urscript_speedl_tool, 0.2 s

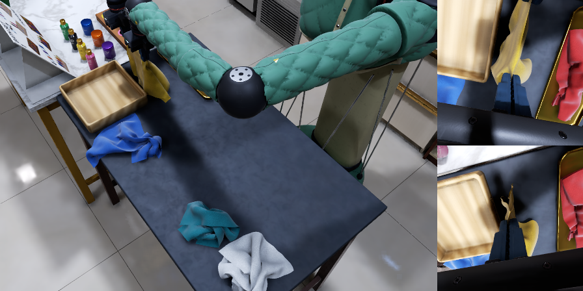R -318 944 1142, 9 99 -11, 79 0 61, 2. L -250 943 1053, -9 99 11, 79 0 61, 2. Base. Camera 1104, 0 81 58, 100 0 0

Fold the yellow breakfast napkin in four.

speedl(in_tool([-0.004, -0.001, 0.001, 0.00, 0.00, 0.00]), a=5) # right
rq_move(246) # right
speedl(in_tool([-0.003, -0.001, -0.006, 0.00, 0.00, 0.00]), a=5) # left
rq_move(248) # left
set_base([0.000, 0.000, 0.00])
